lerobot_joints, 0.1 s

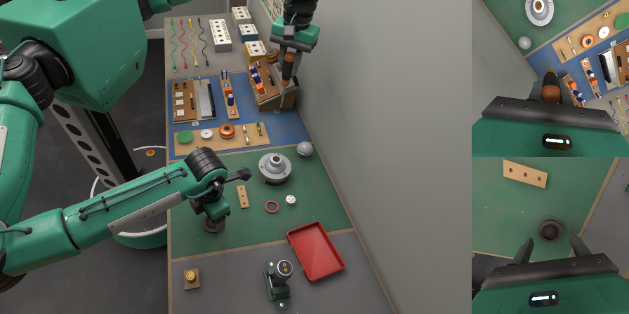R joints 81 57 -87 108 83 -88 -2, 554 -305 853, 0 -1 -100, 80 -61 0, 74. L joints 103 23 -85 80 100 -102 -43, 643 86 1073, 0 1 -100, -98 21 1, 29. Torso joints 561. Base. Camera 709 -579 1497, -19 59 -78, 95 32 0
{"right_j1.pos": 80.9, "right_j2.pos": 57.1, "right_j3.pos": -87.0, "right_j4.pos": 107.9, "right_j5.pos": 83.3, "right_j6.pos": -87.5, "right_j7.pos": -1.8, "right_grip.pos": 67, "left_j1.pos": 102.9, "left_j2.pos": 22.7, "left_j3.pos": -85.3, "left_j4.pos": 80.4, "left_j5.pos": 100.2, "left_j6.pos": -101.8, "left_j7.pos": -43.2, "left_grip.pos": 26, "t1.pos": 561.4, "forward.pos": 0.0, "left.pos": 0.0, "turn_left.pos": 0.0}

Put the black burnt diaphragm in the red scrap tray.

{"right_j1.pos": 80.6, "right_j2.pos": 57.1, "right_j3.pos": -87.1, "right_j4.pos": 107.9, "right_j5.pos": 83.2, "right_j6.pos": -87.3, "right_j7.pos": -1.9, "right_grip.pos": 66, "left_j1.pos": 102.9, "left_j2.pos": 22.7, "left_j3.pos": -85.3, "left_j4.pos": 80.4, "left_j5.pos": 100.2, "left_j6.pos": -101.8, "left_j7.pos": -43.2, "left_grip.pos": 0, "t1.pos": 561.4, "forward.pos": 0.0, "left.pos": 0.0, "turn_left.pos": 0.0}
